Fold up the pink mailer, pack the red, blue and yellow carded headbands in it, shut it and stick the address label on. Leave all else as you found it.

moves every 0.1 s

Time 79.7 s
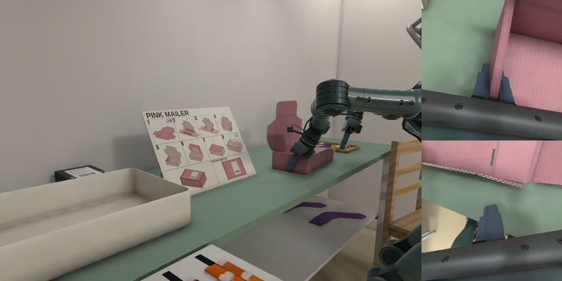C510 R651563573463592485530527591000e733523623 L584577545458585532565503576009e590503459

R496520500486528503500
R496520500488525503500
R496520500491520502500
R496520500495512501500
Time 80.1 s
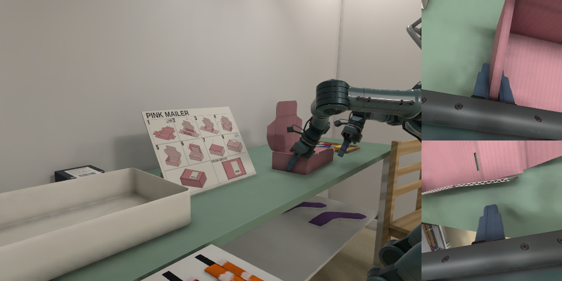C510 R649572573455588485557542571000e738530622 L584577545458585532565503576009e590503459

R495519503
R495514513
R494508524
R490504528
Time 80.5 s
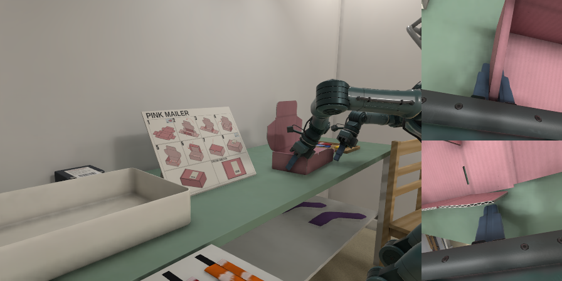C510 R647577580454588485558542570000e740532621 L584577545458585532565503576009e590503459

R485501526e496495501
R480500520e488495501
R476500515500500499500
R473499508499498495500
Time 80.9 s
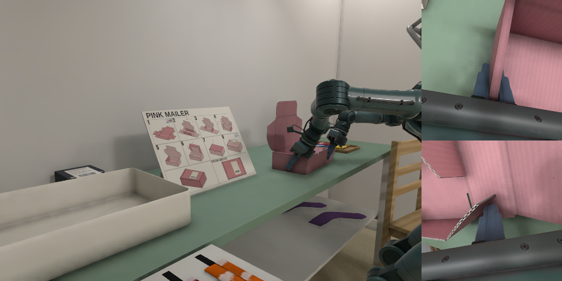C510 R638577587456589484558541570000e735531621 L584577545458585532565503576009e590503460

R471497501499497491500
R472496494499497490500
R475497488500497489500
R480498485501497488500
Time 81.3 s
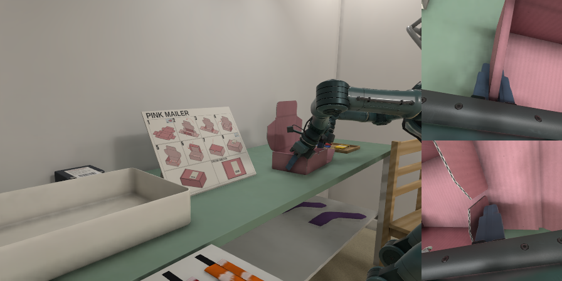C510 R627575584472594482561532573000e717529618 L584577545458585532565503576009e590503459

R484499483503498488500
R489500482505498488500
R493501481506499488500
R496501482504500492500
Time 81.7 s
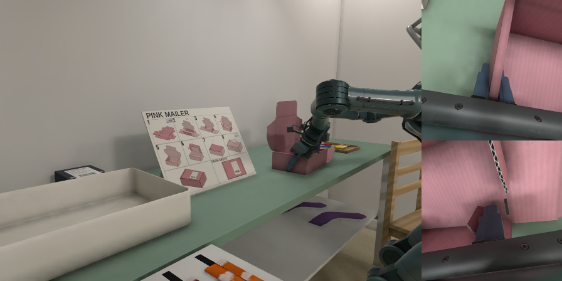C510 R623575576489599488563516576000e701526611 L584577545458585532565503576009e590503459

R499501484502500496500
R502501487
R502501490
R502501495
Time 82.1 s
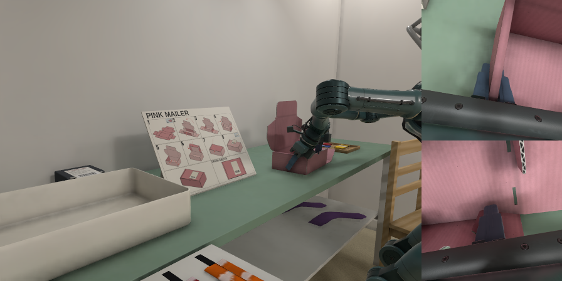C510 R624575571491599490563514576000e697526609 L584577545458585532565503576009e590503460

hold
hold
hold
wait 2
R499502501
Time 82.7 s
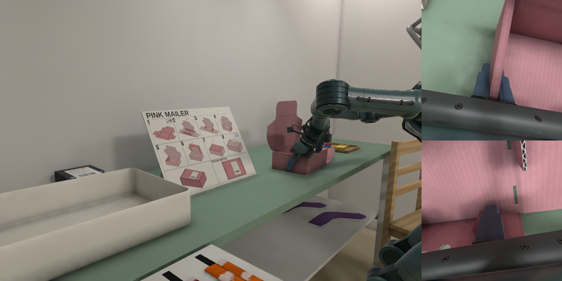C510 R624575570491599489563514576000e697526609 L584577545458585532565503576009e590503459

hold
hold
hold
R499483512
R499467525e506480508
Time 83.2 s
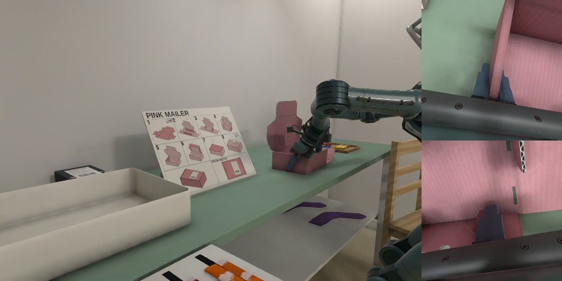C510 R624573572491599489563514576000e698525609 L584577545458585532565503576009e590503459

R502460531499500502500e512477512
R507465532498501504532
R515476537496501507500
R520488542495501509500
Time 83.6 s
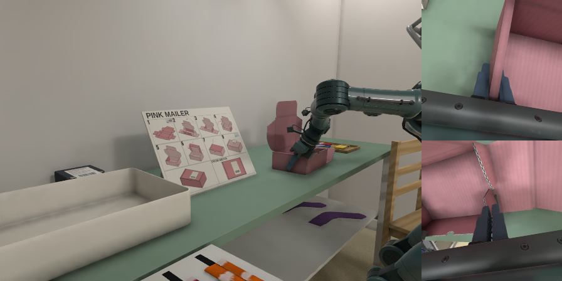C510 R627558586485598486563520575008e707518616 L584577545458585532565503576009e590503460

R523497544495501509500
R523499545496502509500
R524501545496502510500
R523504543495502510500
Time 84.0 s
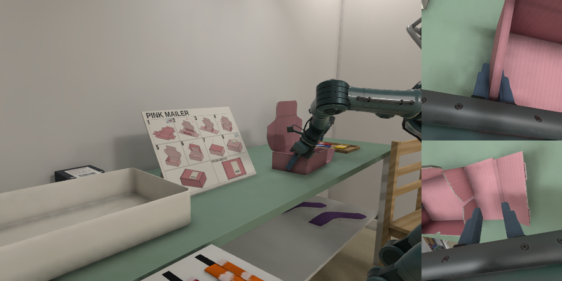C510 R637557606471594480561534572032e727521622 L584577545458585532565503576009e590503460

R518518535496501508500e536509503
R510530524497501506500e524511500
R498530505
R489523490499500501497
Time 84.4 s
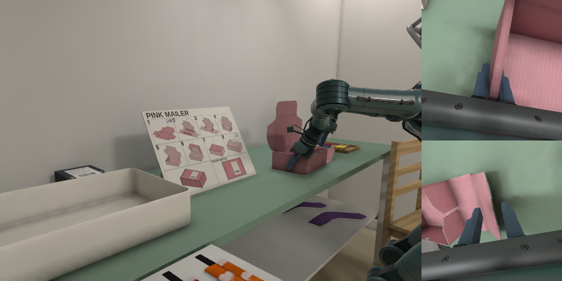C510 R641567616462589476558544569032e737526623 L584577545458585532565503576009e590503459

R484517482
R486514485500500500497
R489510488
R492506492500500500497
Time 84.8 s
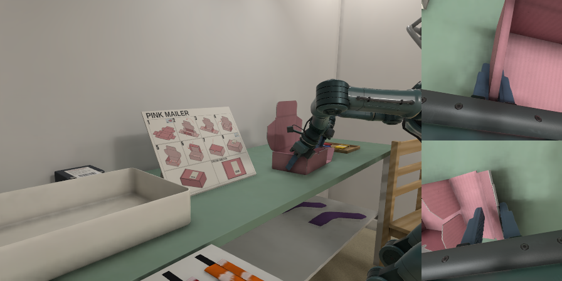C510 R636573609462589475558544569026e732529622 L584577545458585532565503576009e590503460

R496503496
R499502499500501500497
hold
R500501500500500500497
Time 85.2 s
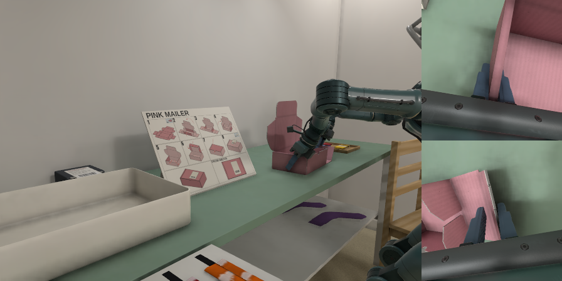C510 R635573608461589476558544569020e732530621 L584577545458585532565503576009e590503460

hold
R499500500500500500497
hold
R499500501500500500497
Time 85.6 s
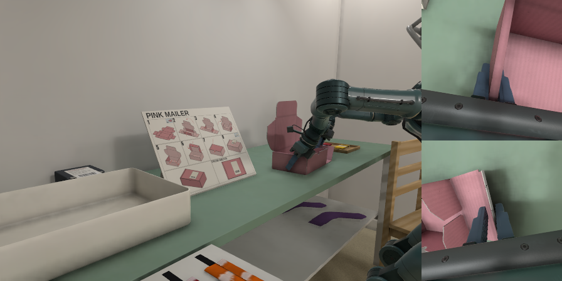C510 R635573608461589476558544569014e732530621 L584577545458585532565503576009e590503460

hold
R500501501500500500497
R500501500
R500501500500500500497
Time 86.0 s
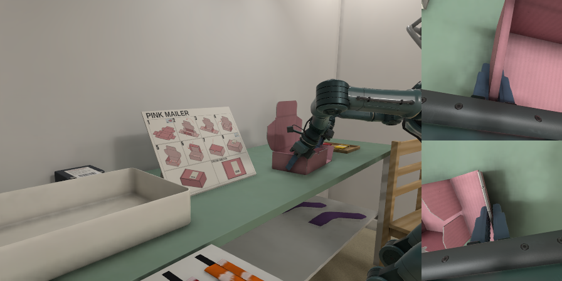C510 R635573608461589476558544569007e732530621 L584577545458585532565503576009e590503460

hold
R501501503
R500496502
R499491501
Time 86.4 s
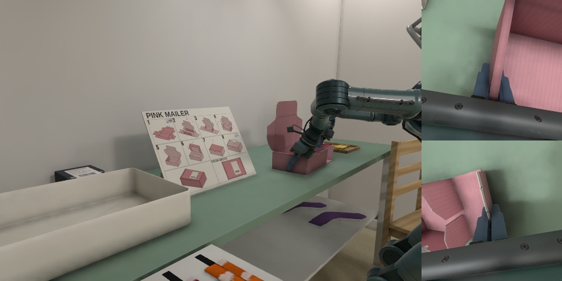C510 R635572607461589475557545569003e732530621 L584577545458585532565503576009e590503460

R498485499503500496500
R496481497506500494500
R493478493509500492500
R490477490510500491500
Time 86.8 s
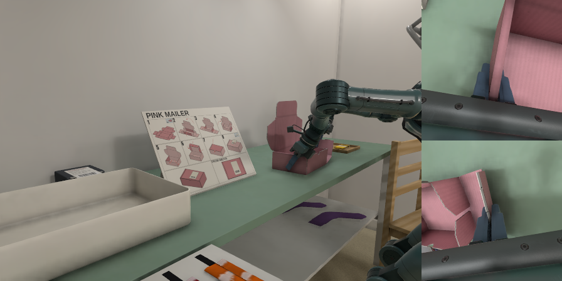C510 R633565605467593483560534572003e726525621 L584577545458585532565503576009e590503460

R488478487511500490500
R486481485511500490500e462477491
R485484484511500490500e462477488
R484487483512500490500
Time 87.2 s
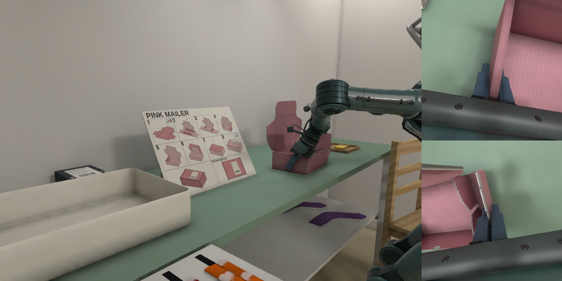C510 R628557599482598500564512576003e710516618 L584577545458585532565503576009e590503460

R483490482512500489500
R483493481511500490500
R485496483511500491500
R487499486510500492500
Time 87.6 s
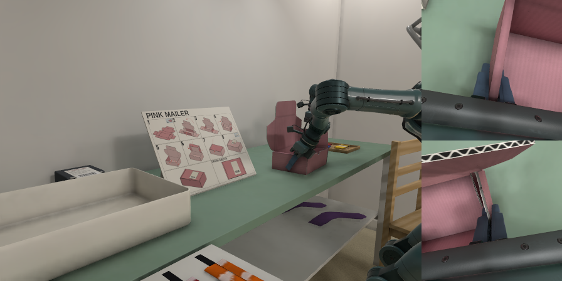C510 R622553593495599516564490576003e694509608 L584577545458585532564503576009e590503460

R492500491506500495500
hold
R499501500
hold
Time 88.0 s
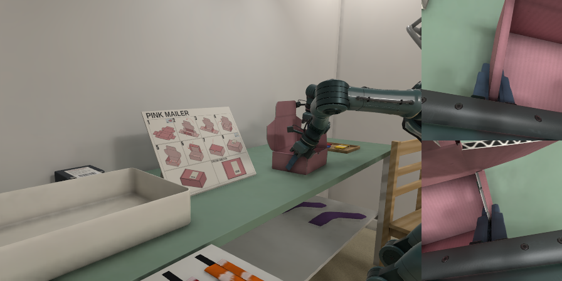C510 R620553590502597524563480575003e689508604 L584577545458585532564503576009e590503460

R499500500498500502522
R502494503495500507500
R507486509491500513500
R516485520487500517500
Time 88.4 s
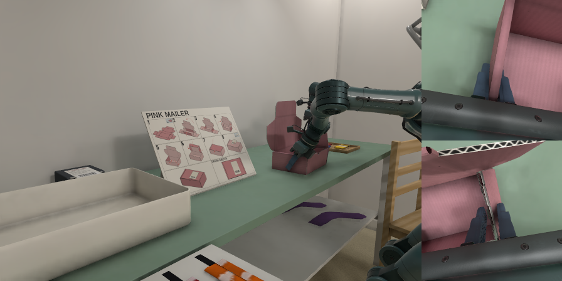C510 R621550591492598517564492576023e695508609 L584577545458585532564503576009e590503460

R524489530484500519500
R531496537484501520500e573519532
R534503539485501519500e578519524
R534513540487501517500
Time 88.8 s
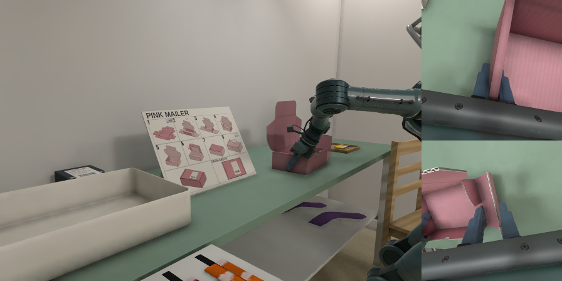C510 R634547606464593495562528574025e725516623 L584577545458585532564503576009e590503460

R531522538489502515500
R521531526493502512500
R510537512498503509514
R496532496500503508500
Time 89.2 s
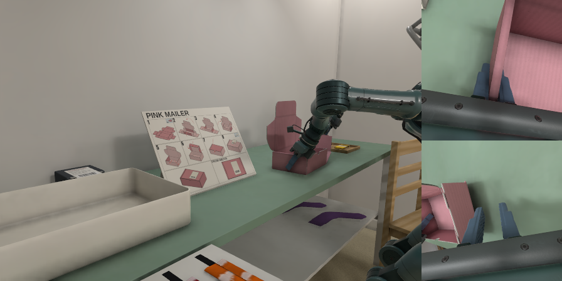C510 R643559617447584486557547568029e746525623 L584577545458585532564503576009e590503460

R487523486499504509519
R482510480499504509500
R481500478500505509507
R480494478501505509500
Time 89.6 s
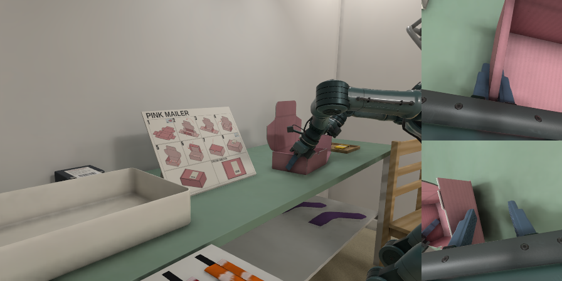C510 R636564609436576489554555564054e747530622 L584577545458585532564503576009e590503460

R481493478502504507504
R480493477503503505500
R479495477503504504500e480503499
R479496477503503504500e478504498
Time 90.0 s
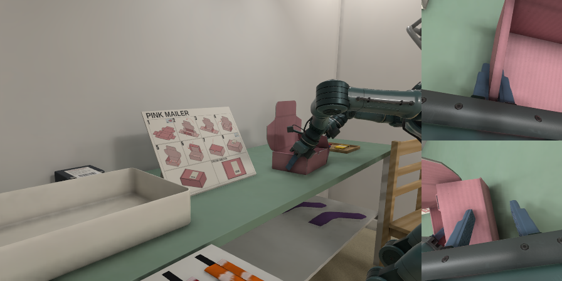C510 R628561600429570496553557562058e740532622 L584577545458585532564503576009e590503460

R480497477503502503500
R481500478
R482502480
R484501483501500499500
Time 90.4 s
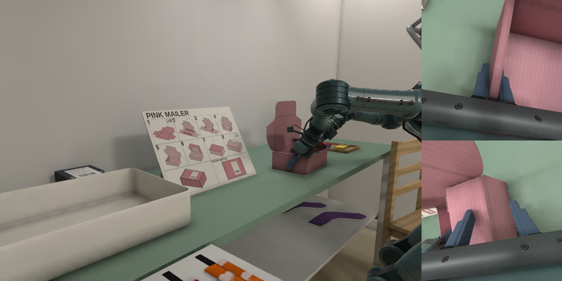C510 R620561590427568500553557563058e730535620 L584577545458585532564503576009e590503460

R486499485503500497500
R491502489507500493500
R495506495511500490496
R497509498513500489500
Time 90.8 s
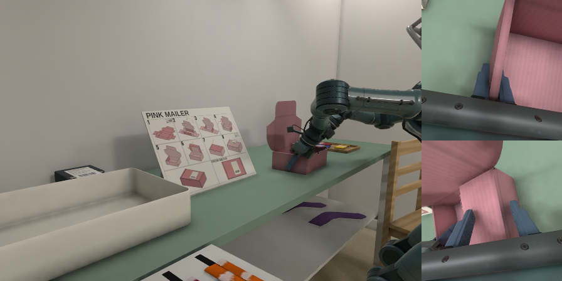C510 R616561586433574507557546568055e719534617 L584577545458585532564503576009e590503460

R498511500514500488495
R499513501514500487500e474488493
R500515501513500487492
R501514502513500488500
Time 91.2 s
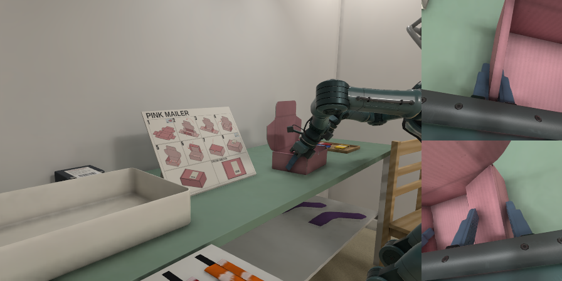C510 R617565586446581524563520575042e709529615 L584577545458585532564503576009e590503460

R501516501512499489490
R501515503509500492490
R502514503505500494486
R503513504
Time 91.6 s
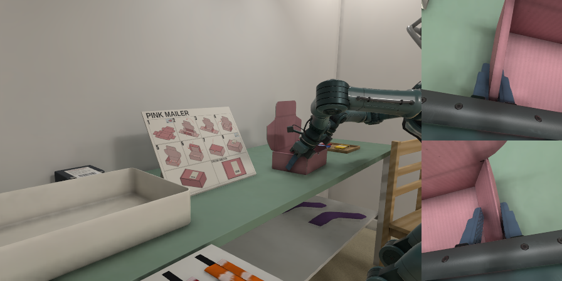C510 R618570587456582536565501576026e703528612 L584577545458585532564503576009e590503460

R503512504500499498490
R504514505502500497490
R505514506504501496490
R504513505503501496484
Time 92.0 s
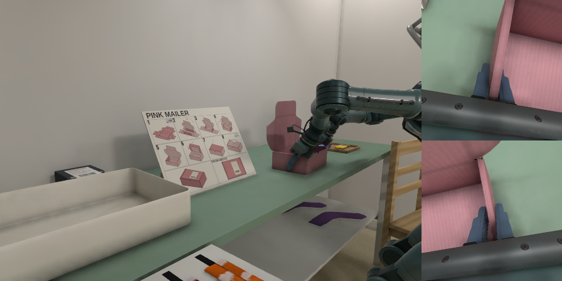C510 R619571589458582538564497577012e704528612 L584577545458585532564503576009e590503460

hold
hold
hold
hold
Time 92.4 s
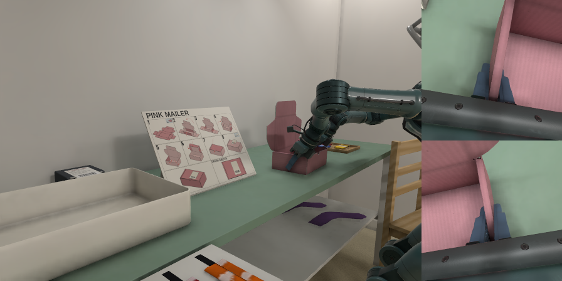C510 R619572589457582537563498578009e704528612 L584577545458585532564503576009e590503460

hold
hold
hold
R502515503502502496509
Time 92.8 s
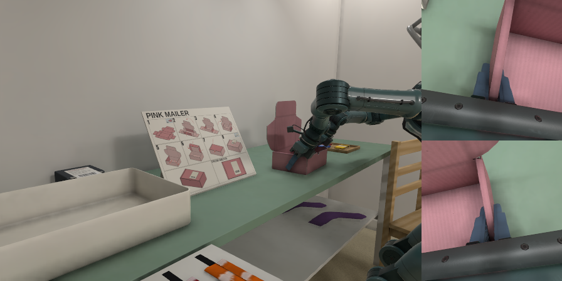C510 R619572589457582537563498577009e704529612 L584577545458585532564503576009e590503460

R501520504
R501523504502502497509
R501523504500501498509
R501520503
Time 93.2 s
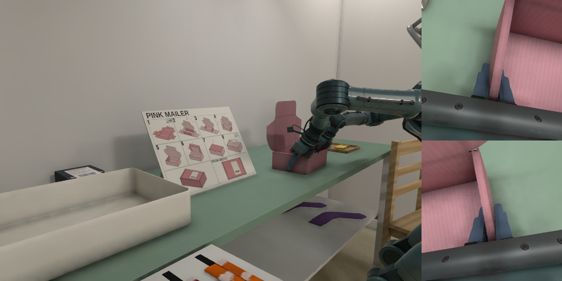C510 R619575589459583538564496577012e704530611 L584577545458585532564503576009e590503460

R501521503501501499500
R500520504502501500509
hold
hold
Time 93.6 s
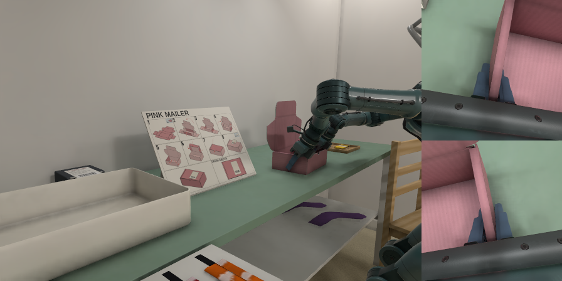C510 R619577589460584538564496577012e703531611 L584577545458585532564503576009e590503460

R499505504502500501510e500497501
R498492503502500501508
R499472501 L498506498
R502455498
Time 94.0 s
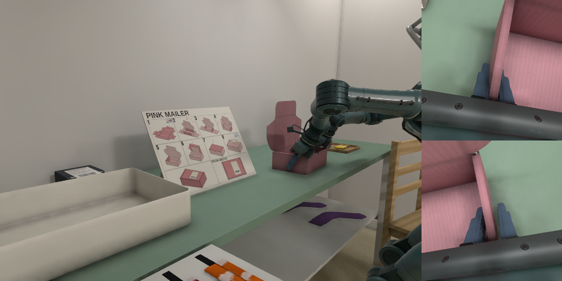C510 R619572589461583538564495577020e703527612 L584577545458585532564503576009e590503460

R506450502 L498505498
R510453509 L498504498497500504513
R520468521499501499500e521480514 L498502498
R530483530499501499540 L499498499
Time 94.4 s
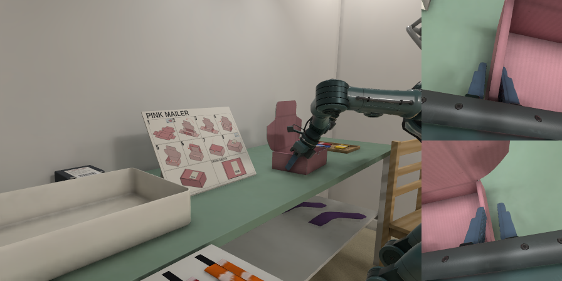C510 R624553593460583539564495576020e707518616 L584577545457585531564505576022e590502460

R536496535498501498540 L500479500
R538501537496501497540 L502459500499500502514e503478496
R537503539496501497534 L501457498e503478492
R534503541496501497500 L499468496500501501500e503484489
